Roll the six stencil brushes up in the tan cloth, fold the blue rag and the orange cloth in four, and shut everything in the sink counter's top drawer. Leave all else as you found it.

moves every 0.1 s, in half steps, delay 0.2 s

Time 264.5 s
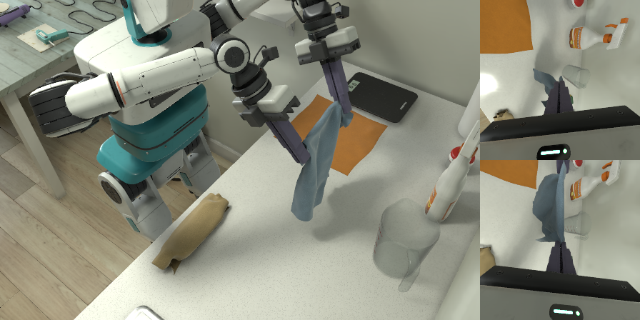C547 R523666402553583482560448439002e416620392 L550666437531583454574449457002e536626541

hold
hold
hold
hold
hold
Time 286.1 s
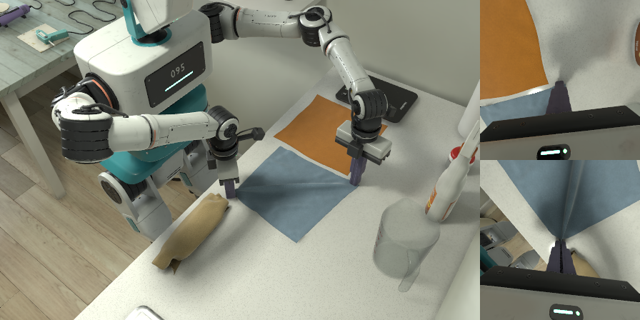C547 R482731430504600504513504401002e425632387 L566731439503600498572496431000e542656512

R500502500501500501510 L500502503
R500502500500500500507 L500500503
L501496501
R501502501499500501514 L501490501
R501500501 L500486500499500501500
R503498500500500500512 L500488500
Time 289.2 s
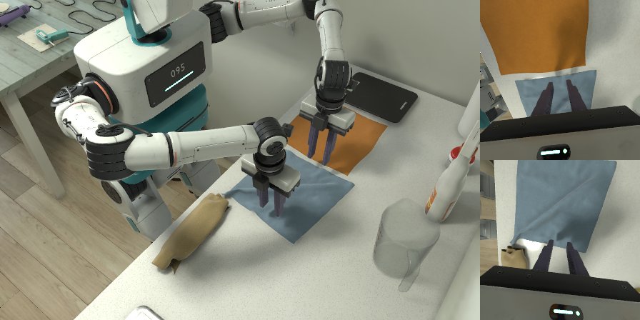C547 R509721411505600507579501438034e434643386 L542721452495600493579500439034e545648531

hold
R496506504500504500500 L500508500
R489514509499506501500 L499516499500504500500
R482522513499508501500 L496522499501506499500
R478526518499512501500 L497526500501506499500
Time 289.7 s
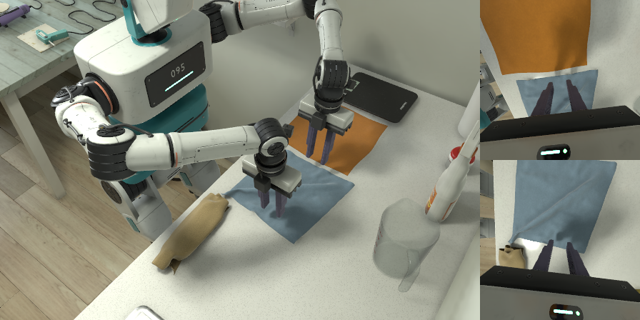C547 R509721411505600507579500438034e434643386 L541722452495600493579500439034e545648532

R477528519500512503500 L497528500501506499500
R479528516500510503500 L497528500501506499500
R486524512500508500500 L497524500500504500500
R492518506 L499518499500502500500
R497512503 L500512500
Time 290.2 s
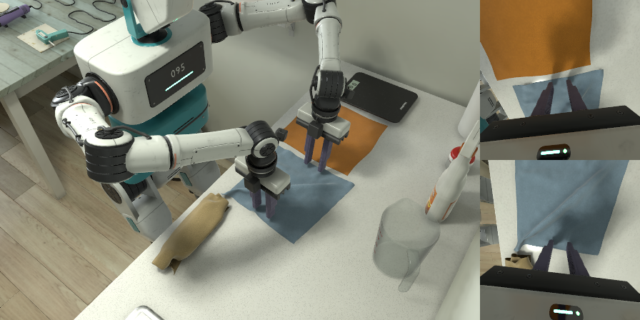C547 R504729415504600506572501431034e433643385 L540729452496600495576500435034e546651530

R499508501 L500508500
hold
hold
hold
R500504500
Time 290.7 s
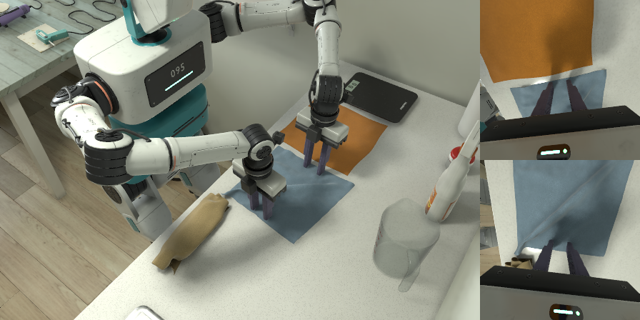C547 R502731416505600505571500430034e432644385 L540731452496600495575500434034e546652530

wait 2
R500506500
R500506500501500501492 L500504500500500500492
hold
R500506500500500500492
L500502500
hold
L500504500500500500503
R500506500501500501496 L500504500500500500496
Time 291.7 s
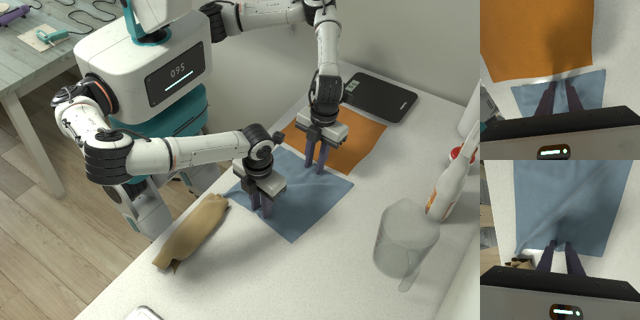C547 R503731416505600505571500430026e432644385 L540731452496600495575500434026e546652530

hold
hold
L501502501
L501502501500500500490
L500504500
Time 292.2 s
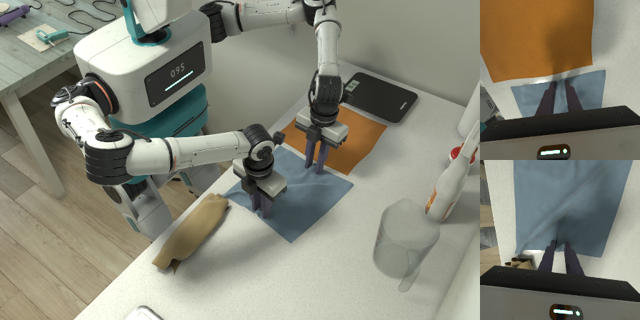C547 R503731416505600506571501430022e432644385 L540731452496600495575500434022e546652530

R500504500500500500493 L500504500500500500504
hold
R500506500
R500506500501498501504
R499506499501498501510 L500502500
hold
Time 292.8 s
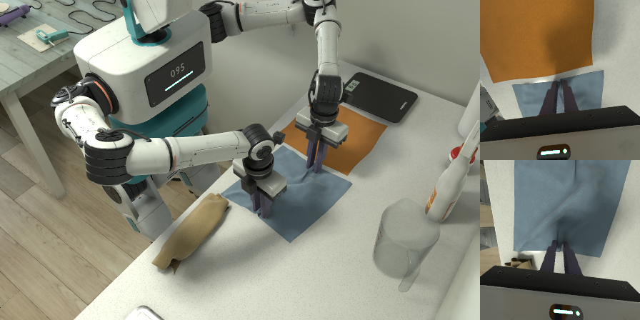C547 R503731416505600505571500430016e432644385 L540731452496600495575499434014e546652530

L500504500
R500506500500500500495
R500506500
hold
hold
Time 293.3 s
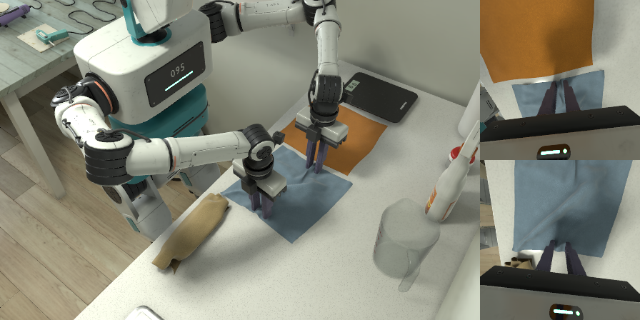C547 R503731416505600506571500430027e432645385 L540731452496600495575499434018e546652530

hold
hold
hold
R500508500
hold
hold
R499506499
hold
hold
hold
hold
hold
R500508500
hold
hold
R499506499
hold
hold
hold
hold
R500508500
hold
hold
R499506499
hold
hold
hold
hold
R500508500
hold
hold
R499506499
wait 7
R500508500500500503491 L500502500500500500493
R500506500500500503491
L501504499
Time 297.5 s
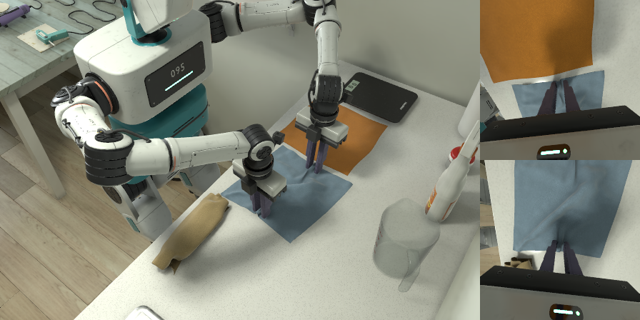C547 R503731416505600506572500430018e432645385 L540731452496600495575499434018e546652530

hold
R497506500500500500503
hold
R500506500501502501495 L500504500499500501495
R500506500501502501494 L500504500499500501495
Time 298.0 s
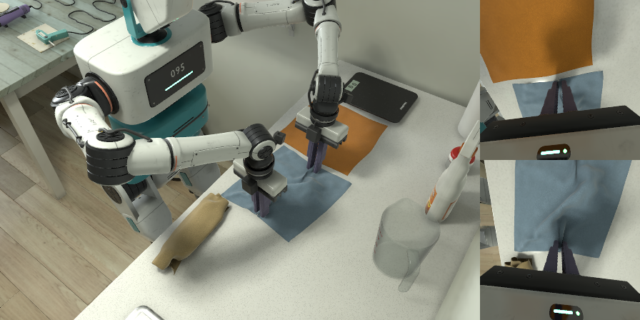C547 R503731416504600505572501430009e433645385 L540731452496600495575499434011e546652530

R500506500500500500494 L500504500501500501500
R500506500500498500494
R499506499
hold
L500506500
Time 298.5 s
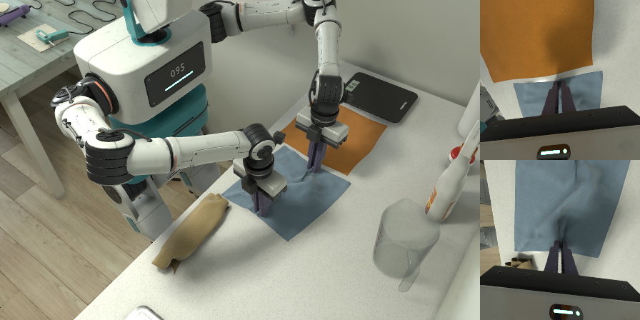C547 R503731417504600505571501430007e433644385 L540731452496600495575500434008e546653530

hold
hold
L500504500
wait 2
R501498496500500500500 L501496499499500499500
R503490494 L501488499
R507476493500498497500 L503476500499498499500
R508466491498496496500 L504468498497498497500
R510464490496496496500 L506464497497498497500
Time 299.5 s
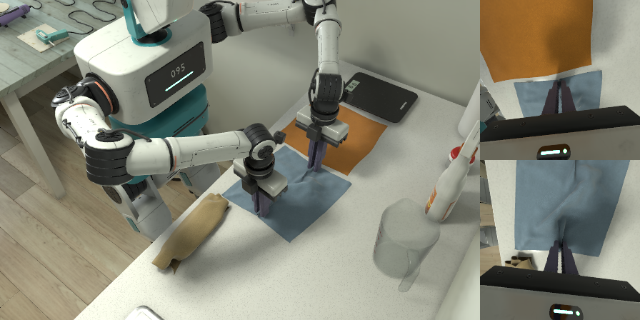C547 R503730416504600505572501430008e432644385 L540730452496600494575499434008e546652530

R512462487497498497500 L506462497497498497500
R518458484496496496500 L511458494496498496500
R521454481496494496500 L515454492497496494500
R525452479495494493500 L518452489497496494500
R526452478495496493500 L518452489496496496500
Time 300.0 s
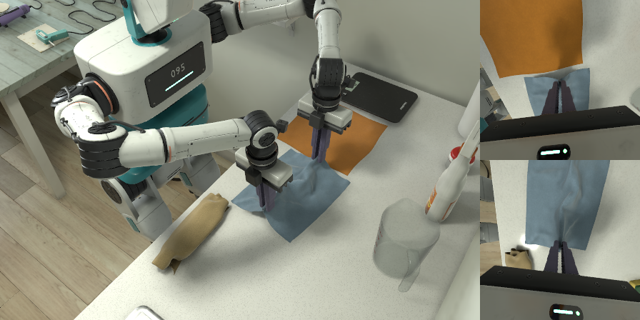C547 R507719412508600502574495433008e431640386 L543719451500600491576494436008e545648532

R527450476494496495500 L519450488494496495500
R528452479494494495500 L521450489495496493500
R528456479493496493500 L521456489495496493500
R526460478493498493500 L519460485495498493500
R525466479494498492500 L522466485495498493500
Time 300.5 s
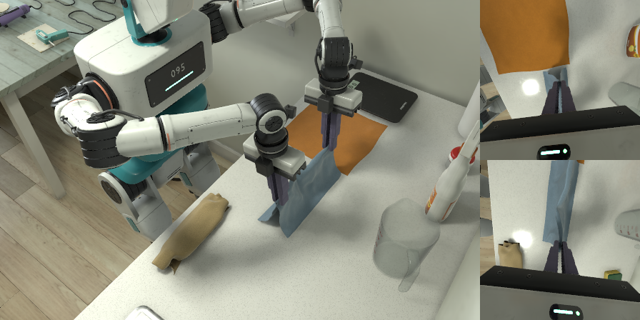C547 R514705406514599498577488437008e432637388 L548705448506599487579487439008e544643532

R523472481495498493500 L522470485494498492500e493484496
R519478485497500494500 L518478487e493486499
R514484491496502496500 L512484490496500496500
R507492495 L507492495
R501498499499500499500
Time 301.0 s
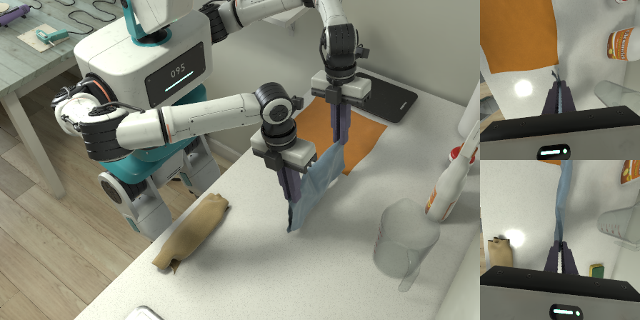C547 R520697401520598494577481439008e433634390 L553697444511598482579480441008e542639531

hold
hold
hold
hold
hold
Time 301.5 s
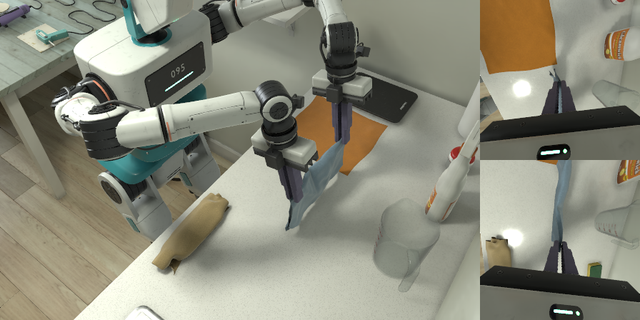C547 R521696400521598493576479439008e433634390 L554696444512597481578479441008e542638531

hold
hold
hold
hold
R497508503e497496500 L497510503
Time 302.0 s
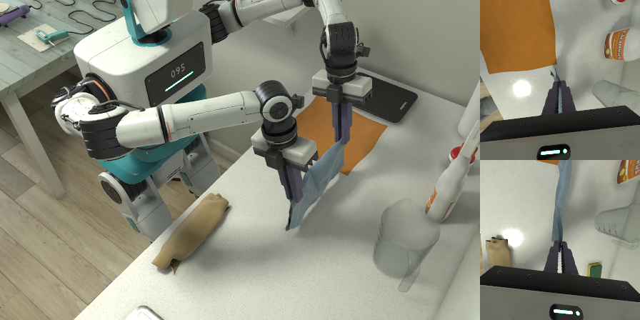C547 R521696401521598493576479439008e433634390 L554696444512597482578479441008e542639531

R493518505e493498496 L495520506
R489528506499500499500e487502491 L492528509499500499500
R485536510498500496500 L488532513497500497500
R482534513498500496500 L485534516498500496500
R479532516497500497500 L481532518497500497500
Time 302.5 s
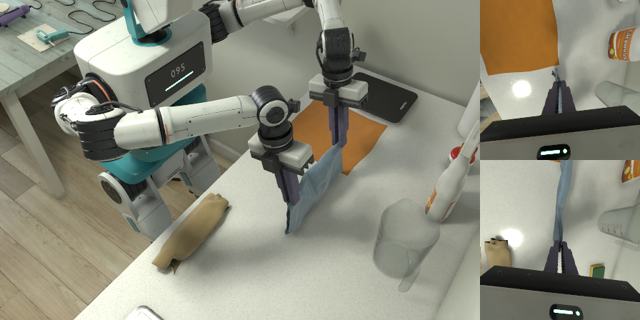C547 R519701402522597492576478439008e432634390 L552701445513597481578478442008e543640533

R479532516497500497500 L479532516497500497500
R478530518497500497500 L478532518497500497500
R477530516500500497500 L477530516497500497500
R478530518498500496500 L477530519498500496500
R477530519497500497500 L478530518498500496500
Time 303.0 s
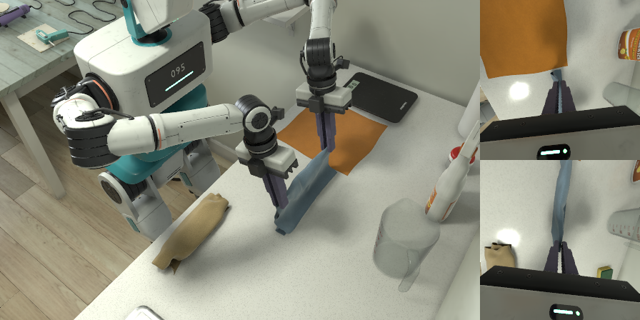C547 R513710406525596489575474440008e427635386 L547710450517596478577474442008e544643539

R477528519497500497500 L477528519497500497500
R477528519497500497500 L477528519497500497500
R475526521498500496500 L475526521497498497500
R475524521497502494500 L475526521497498497500
R474524519496502496500e494492503 L474526519497500494500
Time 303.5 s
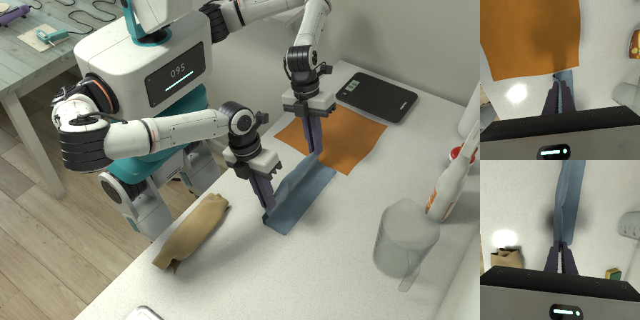C547 R506718412528595487574470440008e424635385 L540718456520595476577469443008e545645544

R474526519497500497500e497492503 L475526521497500494500e499500510
R474524519497500497500 L475524521497500497500
R474524522498500496500 L474522519497500497500
R474524522498500496500 L472522521497500497500
R472520521496500496500 L471520522497500494500
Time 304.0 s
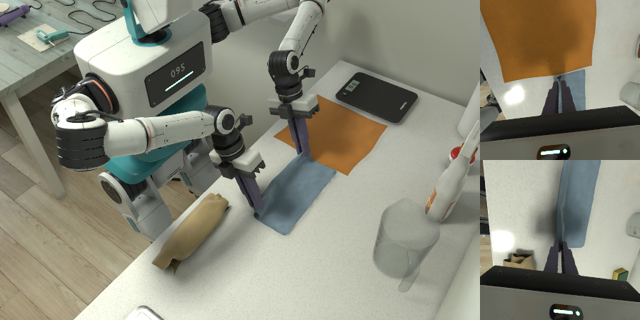C547 R499725417532593483572464441008e423634385 L533725461524593473575464445008e545647547

R471516522496500496500 L471518522
R477512519 L477514519497500497500
R483510512499500499500 L485510513
R492506506 L492506506
hold
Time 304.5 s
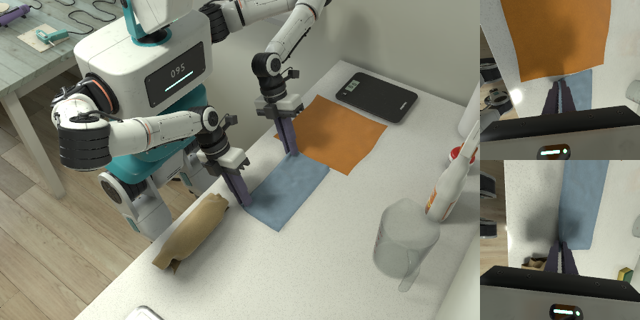C547 R492730423536591481571460442008e424634385 L526730467528591470574460446008e546649549

hold
hold
R499500501
R499500501500500500505 L499500501500500500506
L499498501
R499498501500500500514 L499498501500500500514
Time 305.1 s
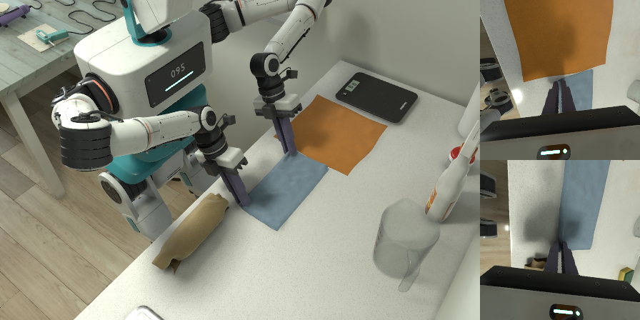C547 R492730423536591481571460442008e424634385 L525730467528591470574460446008e546649549

R499494501 L499496501
R493494505501500501505 L497490503501500501518
R493482505503500503500 L493480507503500503500
R490470505505500507504 L495470506503500506504
R492466503505498507500e479480502 L496466504506502508500
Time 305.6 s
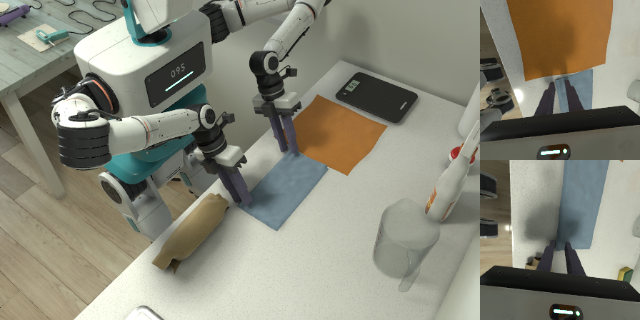C547 R491729424535592481571460442026e424634385 L525728468527592471574461446026e546649549

R494468503505494507500 L501468501507506507500
R496476502499486507500 L508476494510514507500
R497486500496480507500 L518484487513522509500e497490497
R499490501496476507500 L523488481513526509500
R501490501493476507503 L526490478513528509503
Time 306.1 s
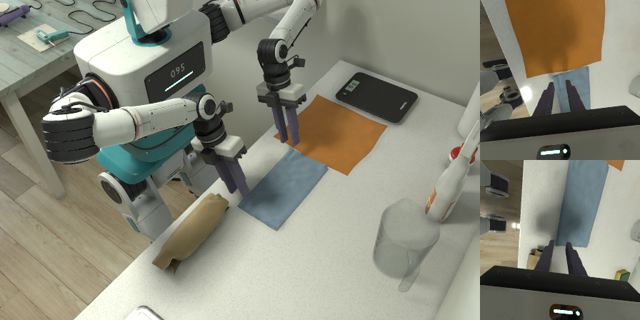C547 R489721425531594485578466447030e419630385 L525720468519595476572470438030e544646552

R500490500493476507500 L526490481514528508500
R500492500493474507500 L528490482514528508500
R500492500493474507500 L528488479514528508500
R500492500493474507500 L526490478514528508500
R500492500496474507500 L525490479512528508500
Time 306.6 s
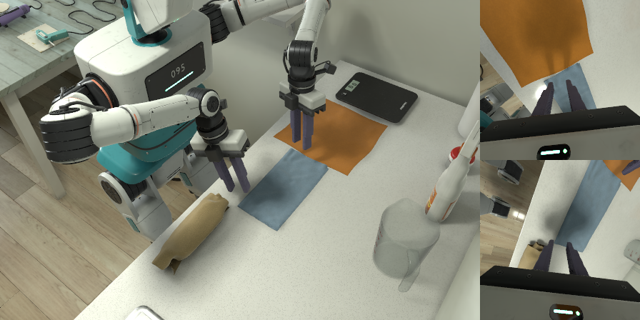C547 R489718425527595487590470469033e418630385 L533717462505599486555486417033e545645546

R501494501496474507500 L522492479512528508500
R506498505493472507500e510494507 L515496478509528508500
R509500508492472506500 L509502476506530508500
R509500511492472506500 L506504476505530507500
R509502511493470507500 L502504474503530506500
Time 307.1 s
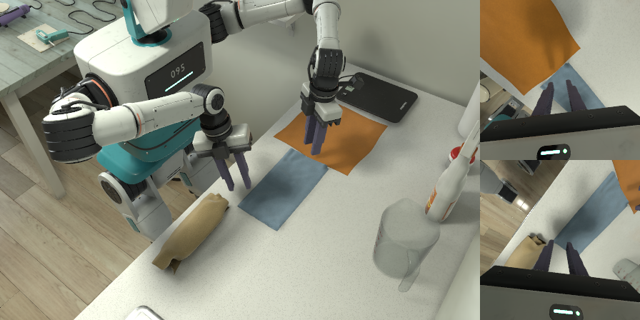C547 R490717426524596488597475496033e419630386 L538715456493600497530499405033e545646534

R510502510495470506500 L503504473502532507500
R510502510493470505500 L503504473503532508500
R510502510492470506500 L502504474505530507500
R510502510492470506500 L503504476505530507500
R510502510493470505500 L505504474503532508500
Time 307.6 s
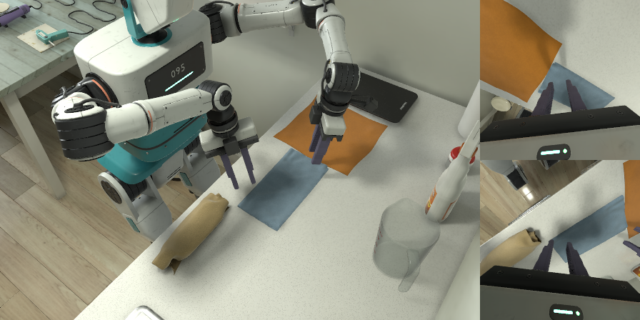C547 R492717428522597487595482525033e424630387 L539716449486599504500504400033e544650522

R512502511495472506500 L502506474503530508500
R516506515495472506500 L496508475502528507500
R521508522493472505500 L490508472500528506500
R524510527493474505500e536500526 L485510472500526506500
R527512530493476505500 L479514472499524504500
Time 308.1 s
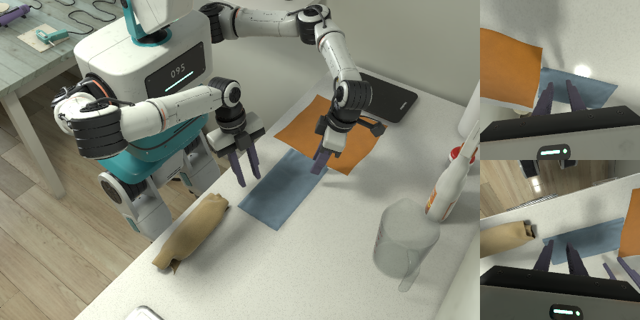C547 R496718432520597487585489552033e430632390 L539718442480597512471506404033e540653509

R530514533494478503500 L476516473497524506500e482506467
R530514533494478503500 L475514471497524506500
R531514531494476503500 L476512470497522506500
R529512530494476503500 L479512472497522506500
R521510525497482503500 L482512478499518504500
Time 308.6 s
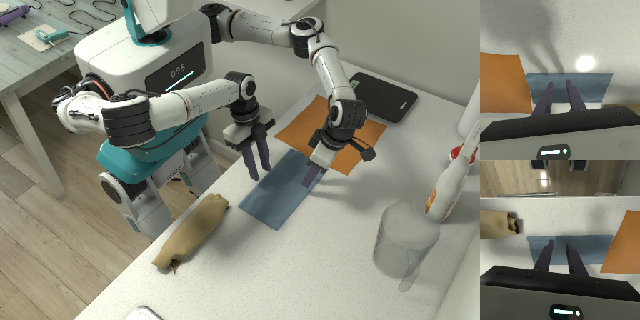C547 R504722441519597486571497570033e441633397 L533722434478596516449503414033e535656498

R513508518499488501500 L487508485500512503500
L493504493499506501500
hold
R500500500
hold
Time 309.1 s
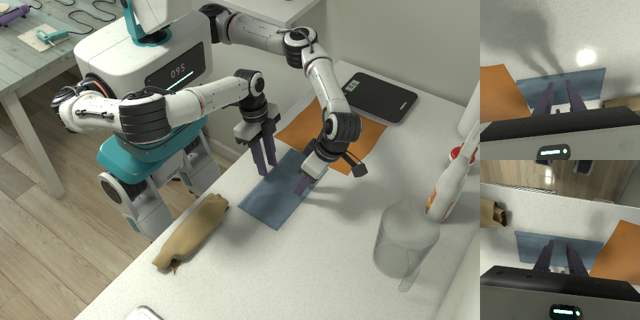C547 R508724446519597486562500579033e447636402 L529724430477596518439500421033e530659491

hold
R503504500 L503504500
R504510498 L504510498
R506516500 L504516498
R506518500500498500500 L504520501
R506518500 L504520501
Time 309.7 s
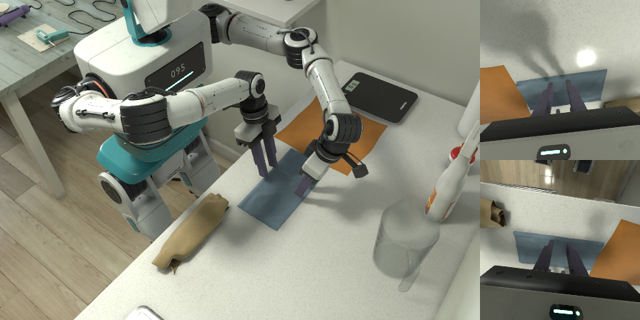C547 R509725445519597486562500579033e448636402 L530725430477596517439500421033e530659491

R506516500 L504516498
R503514500 L501514499
R500514500 L500514500
R500510500 L501510501
R500506500 L501506501
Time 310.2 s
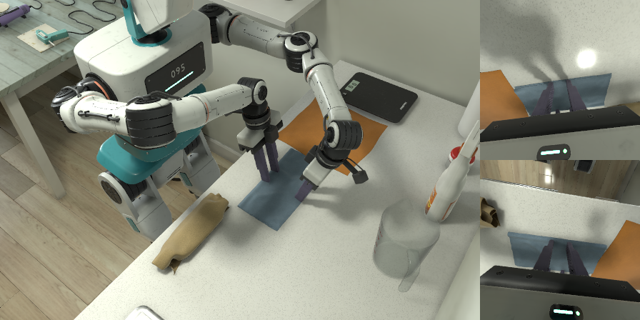C547 R510730445519597486561500579033e449639402 L530730430477596518439500421033e530662491

hold
R500502500
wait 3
R501504499 L500506500
hold
R501506499
R501506499500500500493 L500504500500500500494
hold
R501508499 L501506501
R501508499500500500504
R501506499
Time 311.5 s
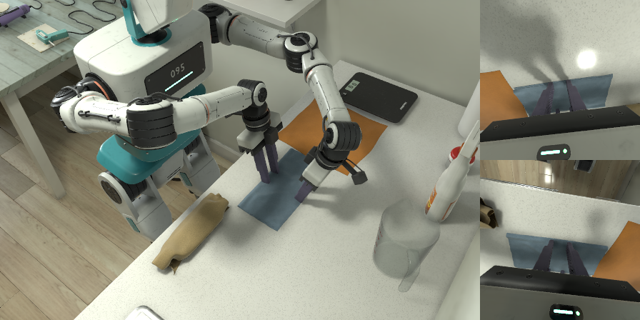C547 R510731445519597486561500579033e450640402 L530731430477596517439500421033e531662491

hold
R500508500500500500495 L500506500501500501495
hold
hold
hold
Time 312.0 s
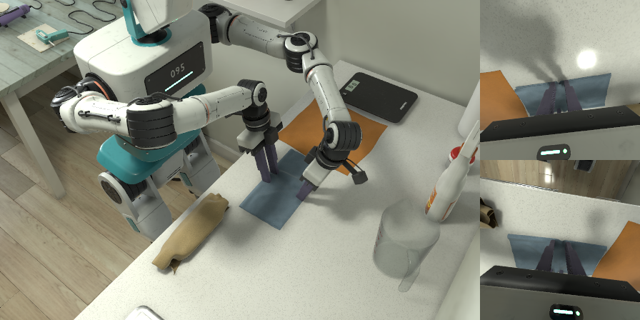C547 R510731445519597485561500579027e450640402 L531731430477596518439500421022e531663491

R500506500501500501494 L499506499500500500494
hold
R501508499
hold
R500506497500500500495 L500508500500500500495
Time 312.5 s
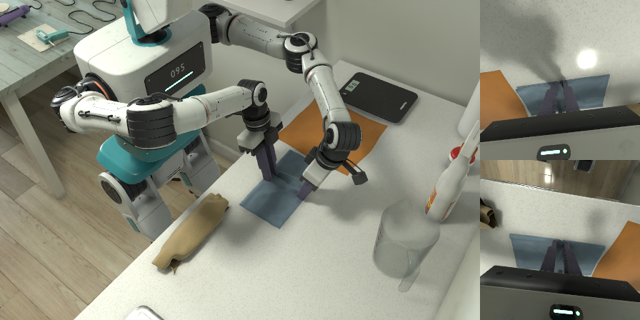C547 R510731446519597486561500579016e450640402 L531731430477596518439500421016e530663491

hold
R500508500500502500494 L501506499500500500494
R500508500500502500494 L501506499500500500494
L500508500
hold
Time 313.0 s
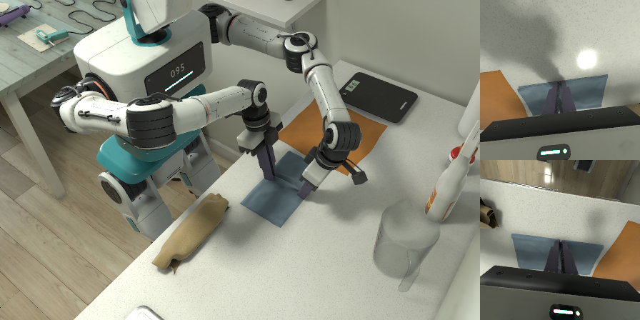C547 R510731445519597486561499579007e450640402 L530731430477596518439500421008e530663491

hold
hold
hold
L500506500
R500506500
hold
R500508500 L500508500
hold
hold
hold
hold
hold
hold
L500506500
hold
L500508500
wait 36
R501498501 L501498501
R500488503500498503500 L503488503501500501500
R500472506 L502472504
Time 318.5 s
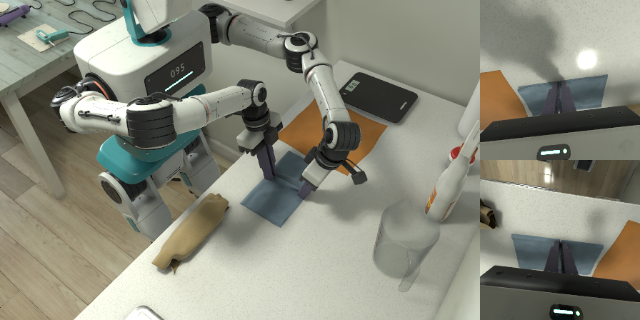C547 R510731445520597485562499579007e450640402 L530731430477596517439500421008e531662491

R500462508 L500462506
R503460511 L502460510
R503462511 L505462513
R502464515 L505464515
R503464517 L502462515
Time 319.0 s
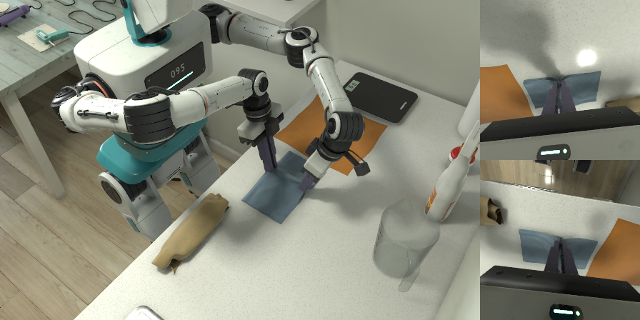C547 R510723447519597486561500579007e449637404 L531723431477596518439500421008e531659493

R504464520 L503464517
R502466518 L505464518
R502464518500498500500 L504464520
R503464517 L503464517
R504466520 L503464517
